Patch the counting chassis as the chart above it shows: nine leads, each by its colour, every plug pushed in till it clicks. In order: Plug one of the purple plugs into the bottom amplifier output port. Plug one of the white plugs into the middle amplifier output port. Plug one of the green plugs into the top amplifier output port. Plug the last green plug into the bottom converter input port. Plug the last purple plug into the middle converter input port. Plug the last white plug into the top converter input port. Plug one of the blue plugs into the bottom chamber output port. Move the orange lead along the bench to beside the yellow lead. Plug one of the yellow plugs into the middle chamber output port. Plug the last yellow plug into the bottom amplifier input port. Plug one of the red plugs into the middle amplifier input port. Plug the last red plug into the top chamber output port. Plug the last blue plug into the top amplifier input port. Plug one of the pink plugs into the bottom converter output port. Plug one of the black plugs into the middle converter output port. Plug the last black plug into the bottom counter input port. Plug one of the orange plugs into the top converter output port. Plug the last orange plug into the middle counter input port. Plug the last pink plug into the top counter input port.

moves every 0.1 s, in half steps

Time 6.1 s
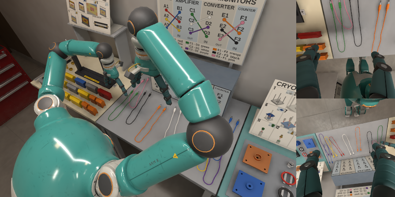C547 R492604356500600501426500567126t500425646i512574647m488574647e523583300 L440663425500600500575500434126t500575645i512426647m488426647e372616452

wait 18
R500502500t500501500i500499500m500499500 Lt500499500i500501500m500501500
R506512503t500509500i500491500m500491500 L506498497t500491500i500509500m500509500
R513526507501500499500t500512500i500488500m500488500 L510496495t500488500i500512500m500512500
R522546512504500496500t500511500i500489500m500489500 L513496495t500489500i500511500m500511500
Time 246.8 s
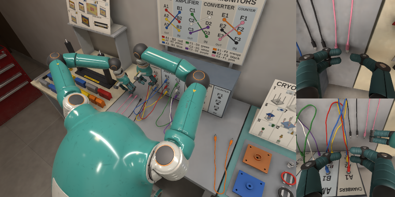C547 R483669436503599512415497553018t500482629i512517630m488517631e537622381 L448702455516599504416512553018t500518629i512483631m488483631e366627444

hold
hold
hold
L500508500497502500500
L500518500494504502500
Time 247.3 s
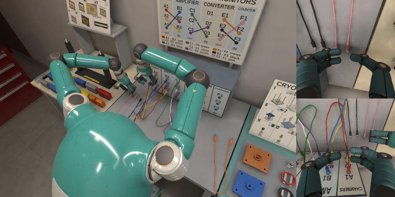C547 R483669436503599512415497553018t500482629i512517630m488517631e537622381 L448703455517599503417512554018t500518629i512483631m488483631e367627445

L499532498494504505500
L499540498492506506500
L499540498
L499534498497502503500
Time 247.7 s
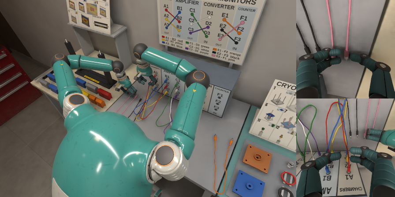C547 R483669436503599512415497553018t500482629i512517630m488517631e537622381 L448711455513599498418512556018t500518629i512483631m488483631e369631447

L497522503
L494512505
L488506507
L486504508503498500500
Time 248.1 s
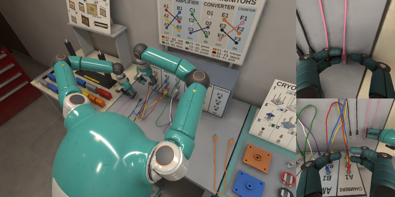C547 R483669436503599512415497553018t500482629i512517630m488517631e537622381 L446714456513599497418512556018t500518629i512483631m488483631e369632447

L492504506507498499500e496488495
L497504503510496500500e499494498
L500502500510496500500
L500504497508496501500t500495500i500504500m500504500
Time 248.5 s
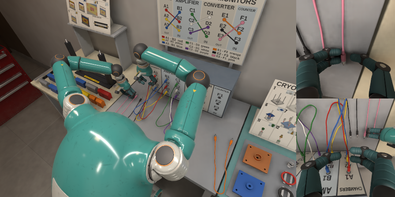C547 R483669436503599512415497553018t500482629i512517630m488517631e537622381 L445715457513599504417509555019t500518629i512483631m488483631e368631446

L502504499t500494500i500505500m500505500
L502504499501498502500i500505500m500505500
Lt500497501i500505500m500505500
Lt500498501i500505501m500505500
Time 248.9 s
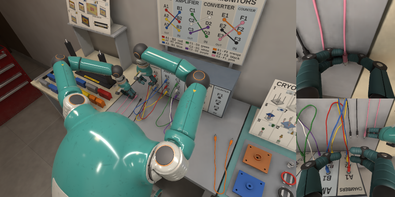C547 R483669436503599512415497553018t500482629i512517630m488517631e537622381 L445715456512599506416507554008t500513629i512488630m488487631e369631447

Lt500503501m500501500
Lt500498497i500503498m500504497
L498500501t500491494i500508496m500509495
L498490501t500485491i500510493m500512493
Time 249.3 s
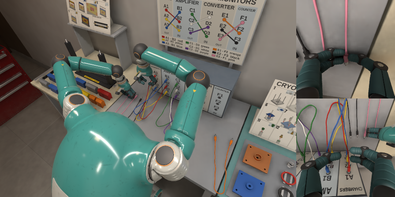C547 R483669436503599512415497553018t500482629i512517630m488517631e537622381 L445715456512599506416507554005t500513628i512491630m488490630e369631447

L500470500i500510494
R500500500 L500452500
R498500501 L500432500m500512494
R497502503 L497418500
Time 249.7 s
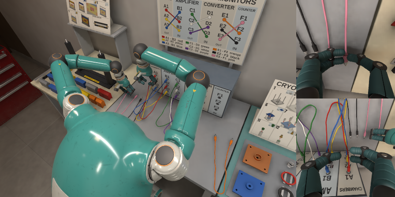C547 R483669436503599512415497553018t500482629i512517630m488517631e537622381 L445705456512599506416507554004t500511629i512491630m488490630e367628445

R488502507 L489416496501498502500t500490494i500508496m500509495
R475502517500502497500 L478426495501494502500
R455506531498504494500 L460446491501490504500t500489494i500509496m500511495
R439514539497504493500 L444468488501488504500t500488493i500510495m500511494
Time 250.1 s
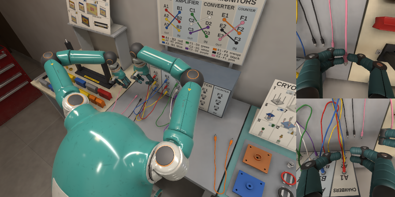C547 R479670439505599512416498553018t500482629i512517630m488517631e529622385 L442691456511599508414505551004t500511629i512491630m488490630e361622440

R436532541497504493500 L444486488501486504500
R442550539498502491500 L449494487501486504500
R455574531498502494500 L460498491501490504500
R468590523500502497500 L469498494503494503500
